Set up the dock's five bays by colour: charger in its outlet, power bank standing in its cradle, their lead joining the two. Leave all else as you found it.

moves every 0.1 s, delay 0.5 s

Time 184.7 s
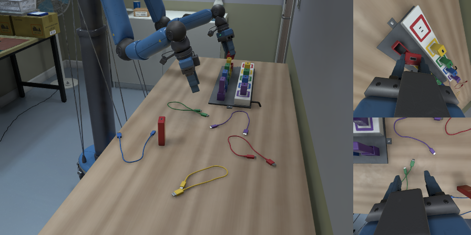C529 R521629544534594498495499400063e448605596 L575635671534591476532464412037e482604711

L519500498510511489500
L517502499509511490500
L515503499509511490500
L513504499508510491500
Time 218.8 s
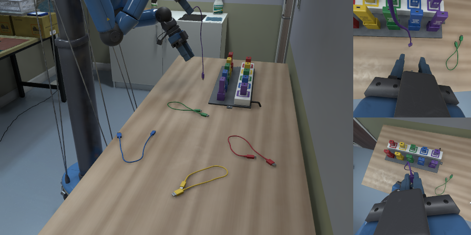C529 R517569614563577513520500402012e435585580 L518624622554581477460500408040e425586685

L510515495499483500500
L510516495498482501500
L510516494498482501500
L509516494498481500500
L509516495499481500500
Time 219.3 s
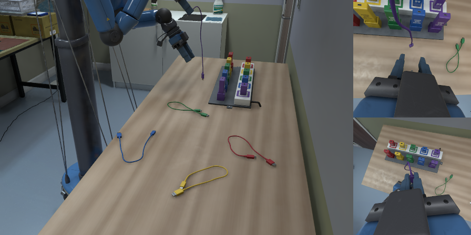C529 R517569614563577513520500402012e435585580 L519626621555581480466499406040e426587684

L509516495499482500500
L509515495498483500500
L512514498499487500500
L514511501499493500500
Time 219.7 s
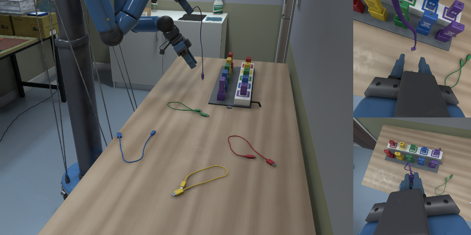C529 R517569614563577513520500402012e435585580 L524634618558581495496497400040e435588678

L513507503499497500500
L510503503
L505501502
L502500500
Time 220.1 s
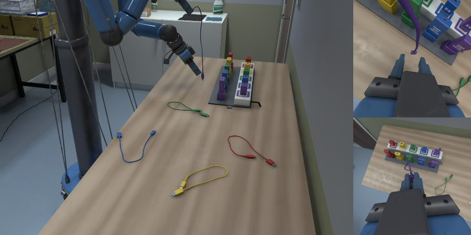C529 R517569613563577513520500402012e435585580 L528641616558581509523495403040e442588670

hold
hold
L499500498
L499500497500500500460
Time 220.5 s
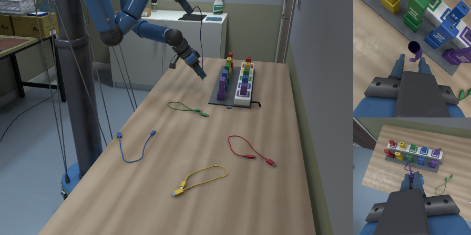C529 R517569614563577513520500402012e435585580 L534644617558581511527494404040e444588668

hold
hold
hold
hold
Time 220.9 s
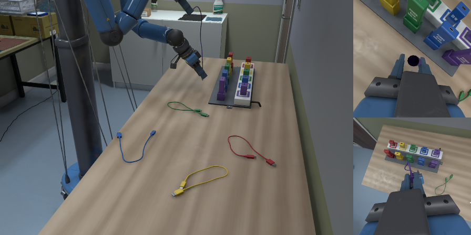C529 R517569613563577513520500402012e435585580 L534644617558581511527494404040e445588668

hold
hold
hold
R501501494500501498500 L502496502501501500500
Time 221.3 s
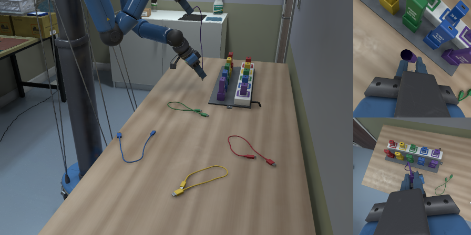C529 R517569614563577513520500402012e435585580 L534644616558581511527494404017e445588667

R503504487500502496500 L504491504501503500500
R505507477500503494500 L506485506500504500500
R507509468500505491500 L508478509500506500500
R508512460499507488500 L512473511501508500500
R509514454499508486500 L515471511502509500500
R509516454499508486500 L519472503502509500500
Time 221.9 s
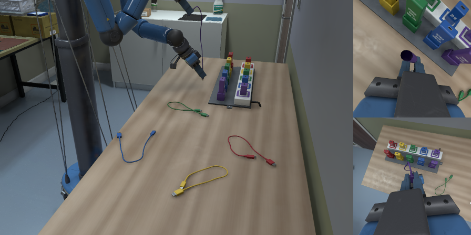C529 R517570613564576512519500402012e434585580 L534643617558581511527494404016e445588667

R508519457499509486500 L523476493502508500500
R510524461499510485500 L526483480502508501500
R512529465498510485500 L529489470501508501500
R515533470498510485500 L530494462501507501500
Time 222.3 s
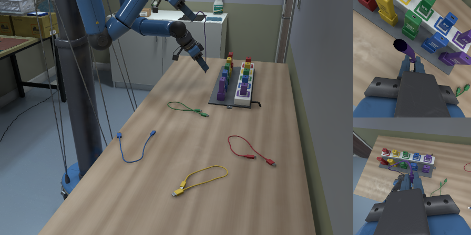C529 R521574599573568507512498401012e423588572 L538634621558581506517495402016e443588670

R518536474499509485500 L530498459501507501500
R520538477499507486500 L529501458501507501500
R521538479499506488500 L528503458500507501500
R521534482500505490500 L525505461499507500500
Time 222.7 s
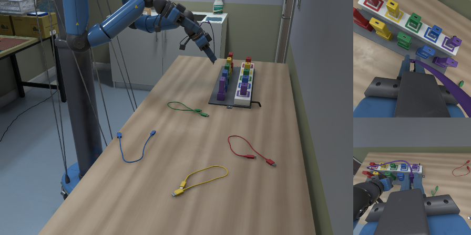C529 R525584578588548494496495400012e401587566 L549623616558581500503498400016e454586662

R520531483500503492500 L522507466499507500500
R518529484500502493500 L519509470500507500500
R517526486501501495500 L517511472500506500500
R515521488501501497500 L514512476500505499500
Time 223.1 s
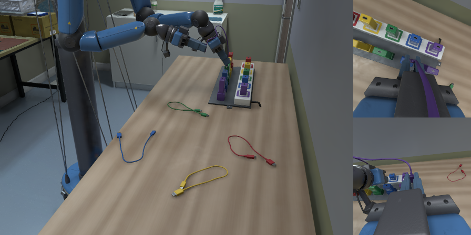C529 R532598568594530483483496401012e398587566 L561623600557582496493500400016e466582652

R511515490500501498500 L509510483500504499500
R507510494 L504507490
L501503497500501500500
hold
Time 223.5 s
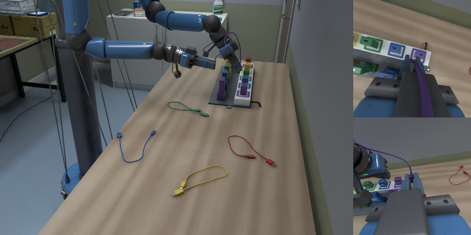C529 R542614559596516478478499403012e409588568 L573627583555583490482500402016e480571639

hold
R500499500
L500500500
hold
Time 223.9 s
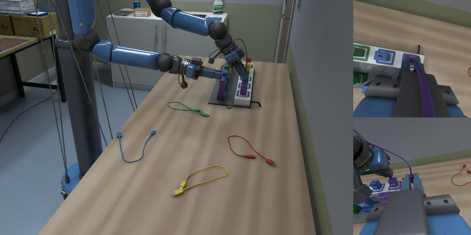C529 R547620556596514477477499403012e413588568 L577631577556582487477500403016e484567635

R500500500 L500501500499501499500
L499501500499501497500
L498502501499501496500
L498502501
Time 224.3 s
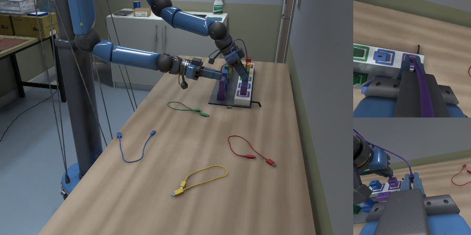C529 R547620556596514477477499403012e414588568 L577631577556582487477500403016e484566635

L499503501
L500505500
L501506500
L501506500
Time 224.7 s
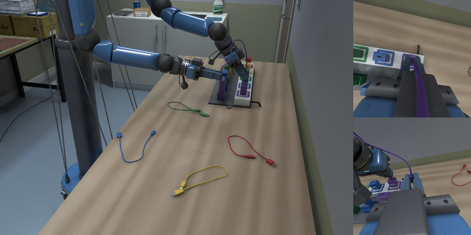C529 R547620555596514477477499403012e414588568 L577631577557581486476500403016e483567636

L500506501
R500500500501500500500 L500506501
hold
R501501499500500500500
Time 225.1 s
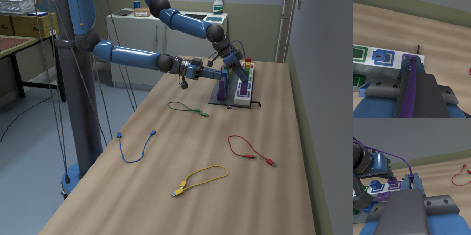C529 R547620556596514477477499403012e414588568 L576633577559580485475500403016e483568636

hold
hold
L500507501
L500509501
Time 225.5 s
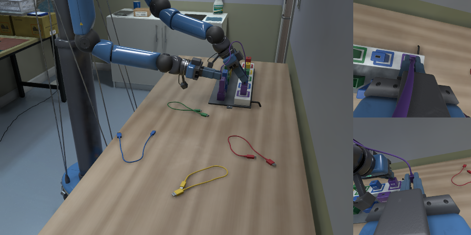C529 R546620556596514477477500403012e414588568 L576633577559579485475500403016e483568636

L500512501501501502500
R502501500 L500515500
L500516500
L500515500501500503500
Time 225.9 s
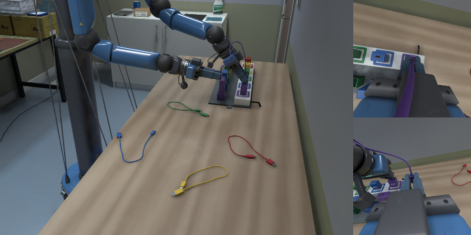C529 R546620556596514477477500403012e414588568 L576633577559579485475500403016e483568636

L501516501
hold
hold
hold
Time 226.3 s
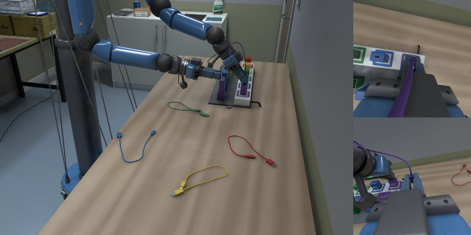C529 R546620556596514477477500403012e414588568 L576635577559579485475500403016e484567635

L500516500500500502500
hold
hold
L501512500500500502500
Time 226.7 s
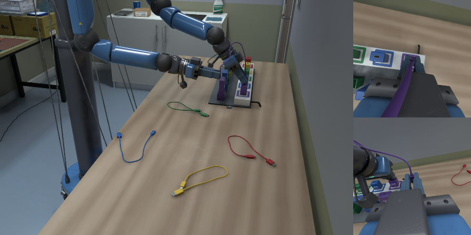C529 R546619556596514477477500403012e414588568 L576635577559580485475501403016e485566635

L500507500
L500502500500500501500
L499498501
L499497500
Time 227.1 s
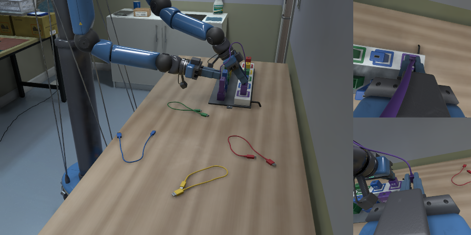C529 R546619556596514477477500403012e414588568 L576635577559579485475500403016e484566635

hold
L499497500499500499500
hold
hold
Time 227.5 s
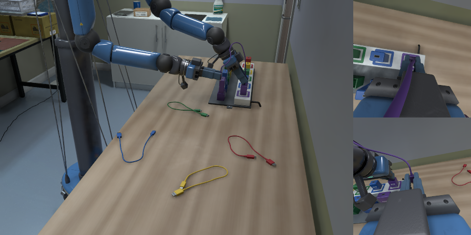C529 R547620556596514477477500403012e414588568 L576635577558580485475501403016e483567636

hold
L500498500500500500518
hold
hold
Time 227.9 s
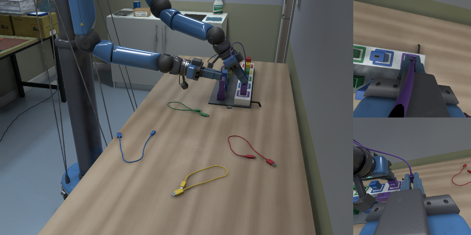C529 R547620555596514477477500403012e414588568 L576635577558580485475500403016e483568636

L499499500
hold
hold
hold
hold
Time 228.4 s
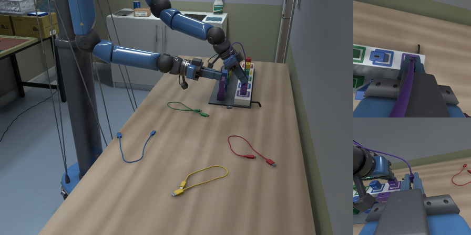C529 R547620556596514477477500403012e414588568 L577634577558580485475500403026e483568636

L498497501
L495493502
L491488503
L487484504
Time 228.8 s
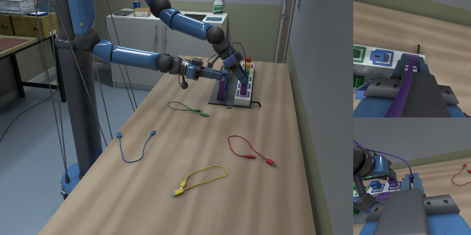C529 R547620556596514477477500403012e414588568 L576634577558580485475500403034e483568636

L484479504
L481476505
R501500505 L479475505
R502501511 L477475506
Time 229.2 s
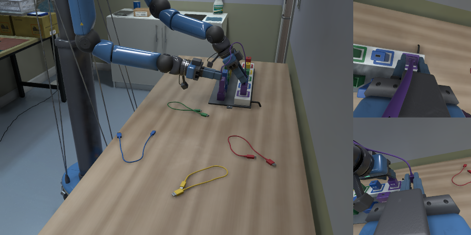C529 R547620556596514477477500403012e414588568 L575633577558580485475500403034e482569637

R505503519 L473474507
R507504527 L470475508
R508505535 L472478507
R509506539 L475482506
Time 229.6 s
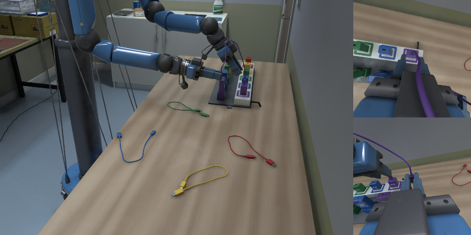C529 R547620556596514477477500403012e414588568 L567623579558580485475500403034e473576643

R509508536 L481488504
R507509530 L489493503
R505508520 L495497501
R503506511 L499499500
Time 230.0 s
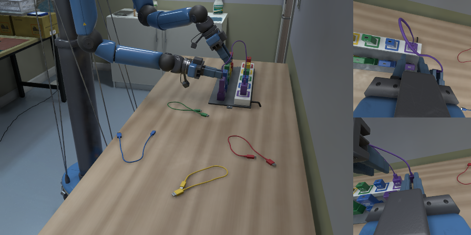C529 R549621566596514477477500403012e418588569 L555611582558580485475500403034e465581647

R501503505
hold
hold
hold
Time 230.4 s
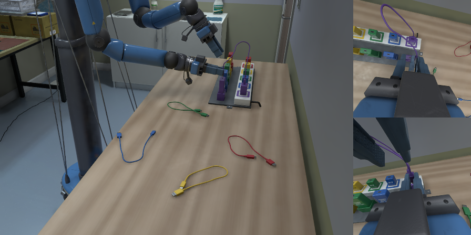C529 R552625580596514477476500403012e425587572 L548606584558580485475500403034e461582649

hold
hold
R500501500500499500500
R500502500
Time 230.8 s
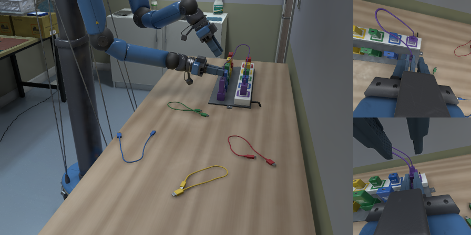C529 R553626582596514477477500403012e426587573 L548606584558580485475500403034e461582649

R499503499501499499500
R499503499
R499504500
R500505500
R500506500
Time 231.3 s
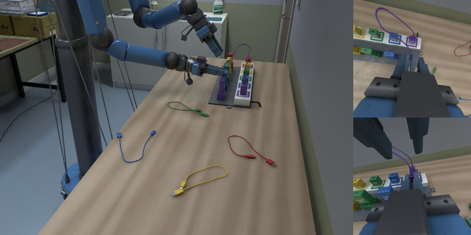C529 R553627582596514478478500403012e426587572 L548606584558580485475500403034e461582649

R500507500
R500508500
hold
R500507499
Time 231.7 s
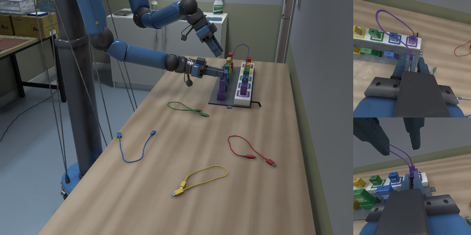C529 R553628582597513478478501402012e427587573 L548606584558580485475500403034e461582649

hold
hold
R499509499500500503500
R500512500
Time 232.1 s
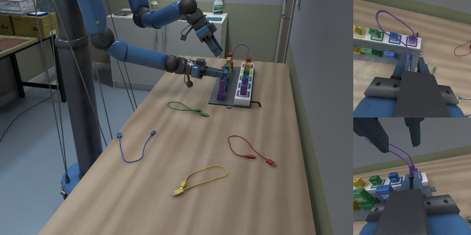C529 R553628582597512478478501402012e428587573 L547606584558580485475500403034e461582649

R500516500501500504500
R500516499501499505500
R500517499501499505500
hold
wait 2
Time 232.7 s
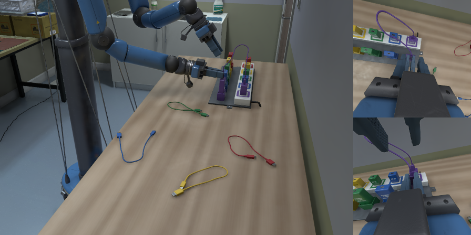C529 R553629582597512478478501403012e429587573 L547606584559580485475500403034e461582649

R499514499
R499509499501499503518
R499505499
R499501499500500502500
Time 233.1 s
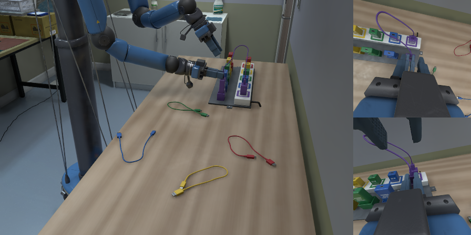C529 R553629582597512478478500402012e429587573 L547606584559580485475500403034e461582649

R499499500500500501500
R500498500
hold
hold
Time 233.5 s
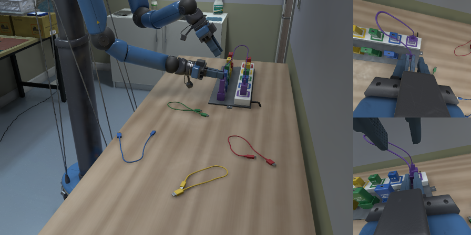C529 R553630582597513479479500402015e428587573 L548606584558580485475500403034e461582649

hold
hold
R496500501 L502500506
R491499502 L503500513
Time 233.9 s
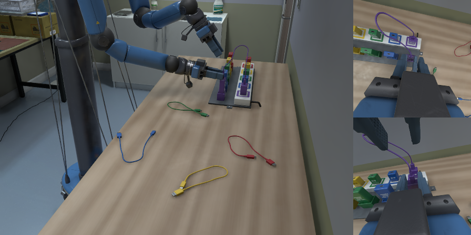C529 R553629582597514479479500402030e427587573 L548606584558580485475500403034e461582649

R483498504501501500500 L505500524
R477498504502501500503 L508500535
R475499502504502502500 L510500543
R476500499507503504500 L511500548
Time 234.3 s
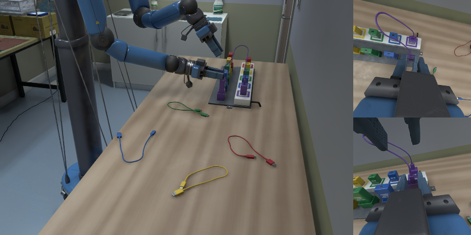C529 R552629582597514479479500402030e426587572 L548606585558580485475500403034e461582650

R480502494510505506500 L511500545
R483504490512506508500 L510500538
R485505487514507508500 L507500527
R485505484514507508500 L504500516
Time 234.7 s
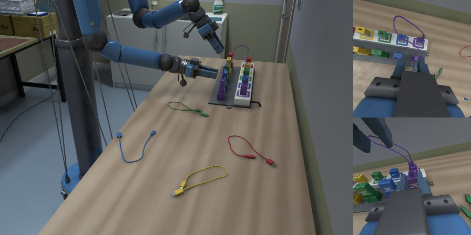C529 R543629583596516478477504403030e418588570 L551606599558580485475500403034e459585657

R485505482514507509500 L501500507
R485505482514507509500 L500500502
R485505481514508509500
R485506480514508509500
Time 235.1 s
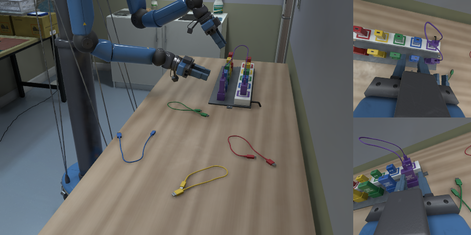C529 R536630580592529474469516406033e412588568 L555606615558580484475499403034e457586662

R485506479514507509500
R484507478514507509500
R484506478514508509500
R485506478514508509500
